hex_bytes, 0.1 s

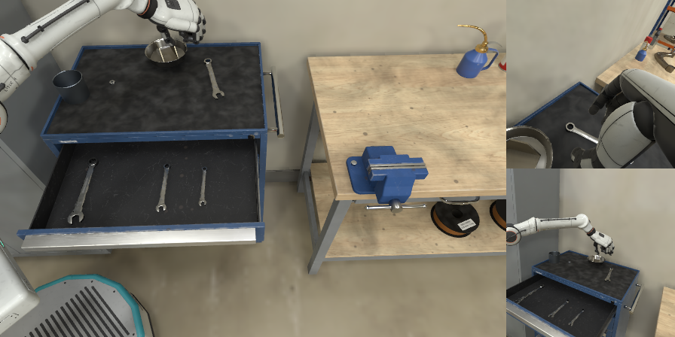R -213 588 943, -3 94 35, 94 -10 33, 45, tips 22 21 176, 22 112 177, 9 62 105, -14 57 93, -30 56 83. Camera 839, 0 81 59, 100 0 0

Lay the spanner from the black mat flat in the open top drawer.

7088887DE7F97AF83CAAD800800800800800800800800800800800800800800800
